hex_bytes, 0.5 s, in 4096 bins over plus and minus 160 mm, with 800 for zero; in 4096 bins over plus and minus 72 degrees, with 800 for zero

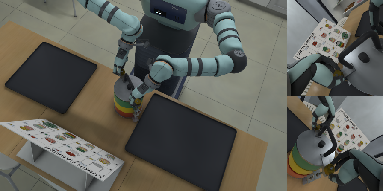R -24 942 656, 0 100 0, -51 0 -86, 14, tips 8 27 103, 20 56 105, 5 50 103. L 51 941 509, 1 100 0, 81 0 59, 16, tips 17 -26 104, 21 -54 105, 4 -56 105. Base. Camera 1125, 7 87 49, 100 -8 0

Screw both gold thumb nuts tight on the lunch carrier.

805800800800800800E218036AA8A481589484781089584D7F47F9802801804A57FFF7F37F87F77FE8097F68008017FE800800800
